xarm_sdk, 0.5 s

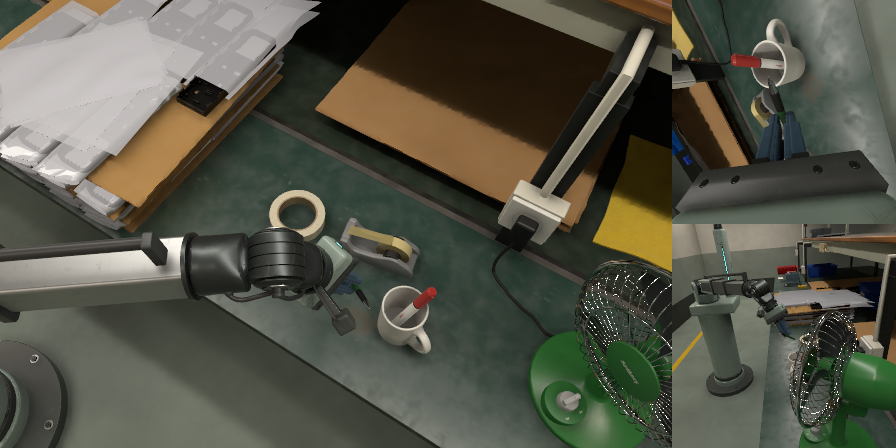R 848 618 162, 25 45 -86, -21 -84 -50, 9. Camera 984 319 909, -24 44 -87, 85 53 3
arm.set_servo_cartesian([848.4, 617.6, 161.6, -150.0, -6.5, -17.6])
arm.set_gripper_position(79)

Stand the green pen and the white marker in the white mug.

arm.set_servo_cartesian([919.9, 646.3, 185.0, -167.8, -27.6, 15.1])
arm.set_gripper_position(0)
